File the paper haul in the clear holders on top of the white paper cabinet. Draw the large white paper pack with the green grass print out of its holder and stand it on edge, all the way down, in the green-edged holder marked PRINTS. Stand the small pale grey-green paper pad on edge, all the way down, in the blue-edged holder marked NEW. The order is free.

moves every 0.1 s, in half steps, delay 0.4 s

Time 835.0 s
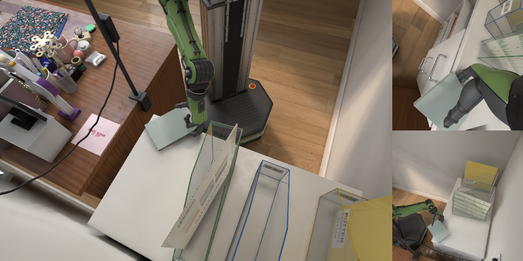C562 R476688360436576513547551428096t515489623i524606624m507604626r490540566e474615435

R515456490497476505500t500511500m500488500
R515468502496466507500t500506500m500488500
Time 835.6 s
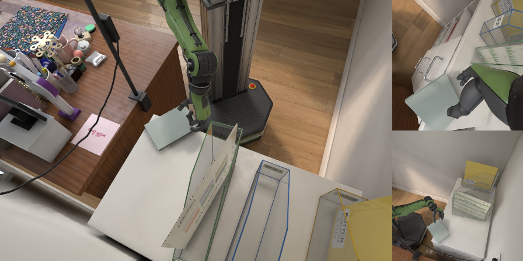C562 R479679357433574502554551433070t515509625i524602626m507586626r490540566e473615436

R508530549494434517500
R501536552492432521500i500495501m500497499
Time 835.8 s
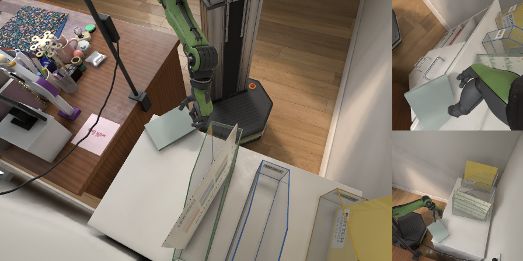C562 R481677358431572489563552442065t515511625i524602625m507580626r490540566e472614440

R496538553491434523500t501511498i499490502m499493498r500500498
R487538555490436524500t500501500i500491501m499500500r500500501
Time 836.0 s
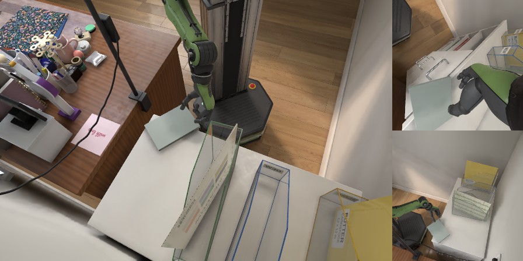C562 R482679361432568472572555458063t515513625i524604625m507579626r490540566e471614446

R481538554486436527500i500489500m500502501r500500501
R477538554485436528500i500492499
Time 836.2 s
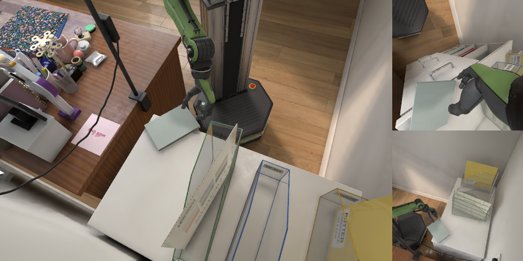C562 R483682366437563455577559474062t515514625i524604625m507579626r490540566e470613453

R473534556482438529500i500491499
R472530558481440531500i500490500m500501500
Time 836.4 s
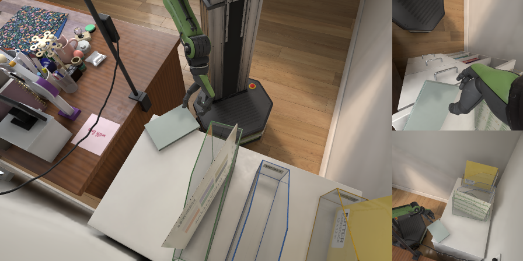C562 R482686371444557439576564490052t515519624i524597626m506575624r490540565e468611459

R469526558480440532500t501509499i500498500m500496499r500500499
R467522555479442534500t501520496i499495500m500491497r500500497
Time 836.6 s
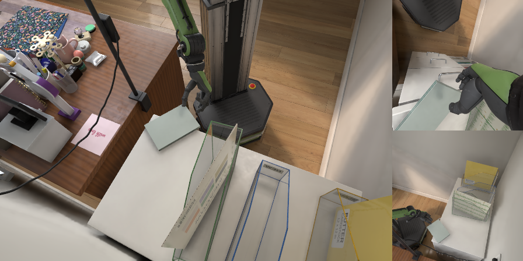C562 R480690376455548425571571503052t515517624i524590626m506577625r490540566e466609465

R467520550478444536500t500501500i500499500m500500499r500499500
R469516540476448535500t500492501i500496500m500504501r500500501
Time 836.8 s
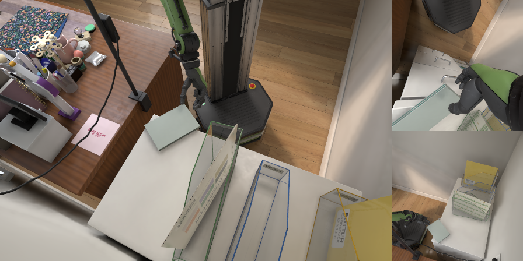C562 R478693381468539414561578513051t515516625i524585625m506578626r490540566e465606469

R475512525476454535500
R482508503480464530500
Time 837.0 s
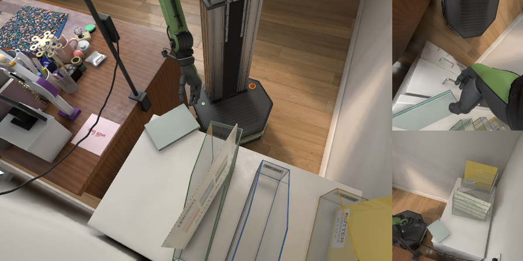C562 R476694385479532408552584518048t515517625i524581626m506577625r490540566e463604472

R492506483482472526500m500501500
R498506464483480520500t500499500
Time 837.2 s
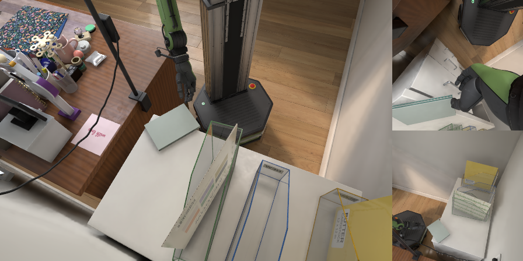C562 R472697391498521402533592519037t515525623i523580626m506574624r490540565e462602474

R505506456486488515500
R505504468493494508500
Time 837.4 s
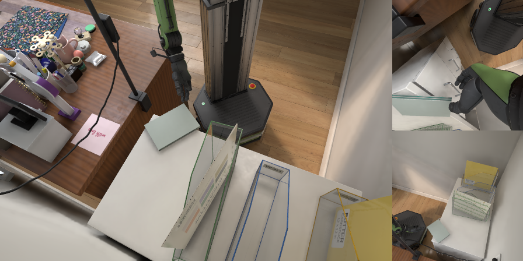C562 R470697394512513402519597516046t515517625i523579626m506578625r490540566e461602473

hold
R501500498
